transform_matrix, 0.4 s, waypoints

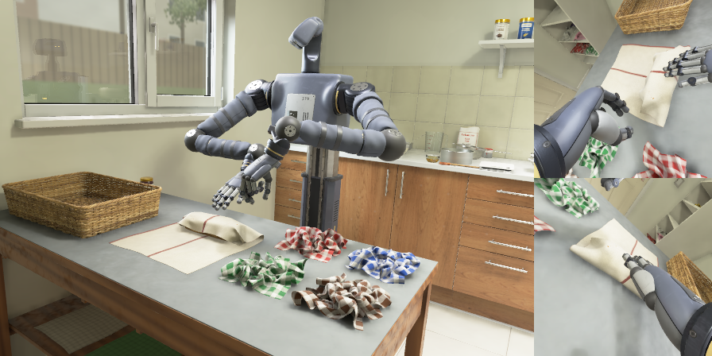R 411 -53 58, 7 0 -100, 100 -1 7, 29, tips 55 104 75, 27 143 97, 4 153 101, -17 144 97, -40 123 85. L 546 120 162, -24 0 -97, -75 64 18, 27, tips 15 -26 124, 24 -67 126, 6 -68 126, -10 -40 66, -22 -40 60. Base. Camera 1492 786 463, -81 -55 -21, -56 82 4
right matrix: 0.006 0.998 0.066 0.411 1.000 -0.006 -0.002 -0.053 -0.002 0.066 -0.998 0.058; gripper: 0.029; thumb: 0.055 0.104 0.075; index: 0.027 0.143 0.097; middle: 0.004 0.153 0.101; ring: -0.017 0.144 0.097; little: -0.040 0.123 0.085
left matrix: -0.620 -0.747 -0.239 0.546 -0.769 0.639 -0.004 0.120 0.156 0.182 -0.971 0.162; gripper: 0.027; thumb: 0.015 -0.026 0.124; index: 0.024 -0.067 0.126; middle: 0.006 -0.068 0.126; ring: -0.010 -0.040 0.066; little: -0.022 -0.040 0.060
base: 0.000 0.000 0.000

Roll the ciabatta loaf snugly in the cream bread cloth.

right matrix: 0.005 0.997 0.079 0.465 1.000 -0.005 0.007 -0.058 0.007 0.079 -0.997 0.084; index: 0.026 0.144 0.096; middle: 0.005 0.154 0.102; ring: -0.017 0.145 0.097; little: -0.039 0.122 0.086
left matrix: -0.533 -0.846 -0.001 0.419 -0.846 0.533 0.002 0.158 -0.001 0.002 -1.000 0.140; index: 0.024 -0.066 0.125; middle: 0.007 -0.068 0.126; ring: -0.010 -0.041 0.066; little: -0.021 -0.040 0.060
